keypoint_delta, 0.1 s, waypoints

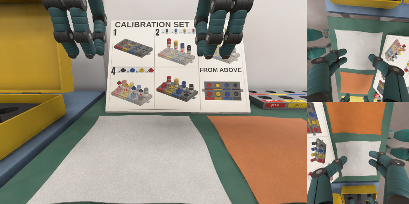R 87 -3 247, 1 100 0, 0 0 -100, 52, tips 0 -35 145, 12 34 146, -12 34 146. L -96 -5 243, -1 100 0, 1 0 100, 52, tips 0 35 146, 12 -34 147, -12 -34 147. Base. Head 0 20. Camera 998, 0 34 94, 100 0 0

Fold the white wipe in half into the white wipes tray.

R494528500500500490500500510t500508499i500494500m500494500 L494528501500500488500500512t500491498i500507499m500507499 B500500500 E502500
